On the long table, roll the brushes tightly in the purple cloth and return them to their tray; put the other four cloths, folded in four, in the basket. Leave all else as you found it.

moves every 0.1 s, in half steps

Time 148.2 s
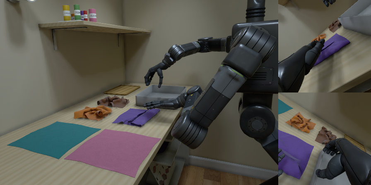C514 R520564542486599491409491542060t515509625i521584626m504584625r488585621l472587610e608509589 L528600502463592516584540463030t556396574i527357597m504347602r482355597l461380589e542577410

L506542504
L504538500
L501532497
L500518496
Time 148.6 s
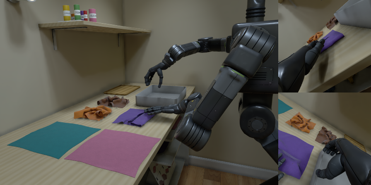C514 R520564542486599491409491542060t515509625i521584626m504584625r488585621l472587610e608509589 L529607502463592516584540462030t556396574i527357597m504347602r482355597l461380589e544579409

L499504498503500501500e495496498
L499498498
hold
hold
L501500497
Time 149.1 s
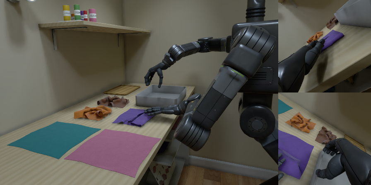C514 R520564542486599491409491542060t515509625i521584626m504584625r488585621l472587610e608509589 L529608502463591517583541463030t556396574i527357597m504347602r482355597l461380589e544578409

L501504497
L499506498
L499506498
L499504498
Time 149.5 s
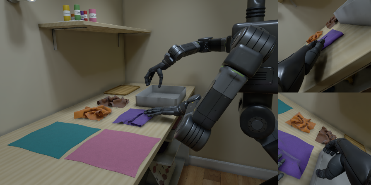C514 R520564542486599491409491542060t515509625i521584626m504584625r488585621l472587610e608509589 L528609502463591517583541463030t556396574i527357597m504347602r482355597l461380589e544578409

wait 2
L502498499
L502500499
L501504497
hold
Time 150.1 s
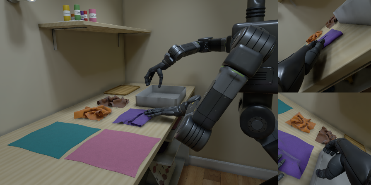C514 R520564542486599491409491542060t515509625i521584626m504584625r488585621l472587610e608509589 L529610502463591517583541463030t556396574i527357597m504347602r482355597l461380589e544579408

L499500498
hold
hold
hold
